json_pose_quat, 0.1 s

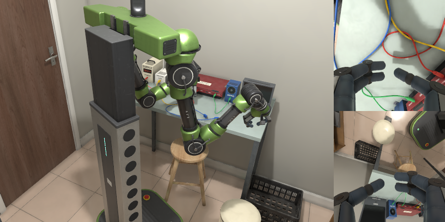R 441 -390 199, 20 24 -95, -78 63 0, 18, tips 0 -18 130, 12 17 131, -12 17 131. L 574 167 77, 5 -6 -100, 71 71 -1, 15, tips 0 17 129, 12 -15 130, -12 -15 130. Base. Camera -646 -996 1003, 55 64 -53, 77 -64 2
{"right": {"position": [0.441, -0.390, 0.199], "rotation": [0.143, -0.427, 0.890, 0.067], "gripper": 0.018, "thumb": [0.000, -0.018, 0.130], "index": [0.012, 0.017, 0.131], "middle": [-0.012, 0.017, 0.131]}, "left": {"position": [0.574, 0.167, 0.077], "rotation": [0.033, 0.382, 0.923, -0.021], "gripper": 0.015, "thumb": [0.000, 0.017, 0.129], "index": [0.012, -0.015, 0.130], "middle": [-0.012, -0.015, 0.130]}, "base": [0.000, 0.000, 0.000]}

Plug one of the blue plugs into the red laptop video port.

{"left": {"position": [0.555, 0.102, 0.077], "rotation": [0.037, 0.536, 0.843, -0.031], "gripper": 0.016, "index": [0.012, -0.016, 0.131], "middle": [-0.012, -0.016, 0.130]}}
